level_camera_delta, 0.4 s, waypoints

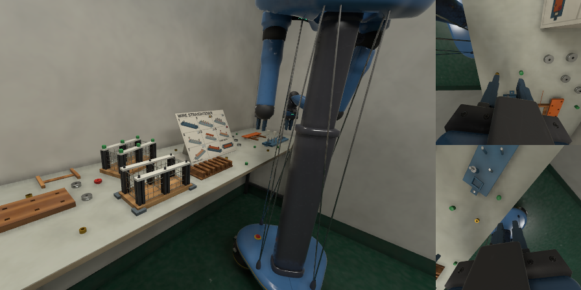R 527 274 1399, 0 100 1, 99 0 14, 19. L 315 275 1333, 0 100 0, -62 0 79, 39. Base. Camera 439, 2 30 95, 100 -7 0

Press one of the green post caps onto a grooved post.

R500500500 L500500500 B572445486
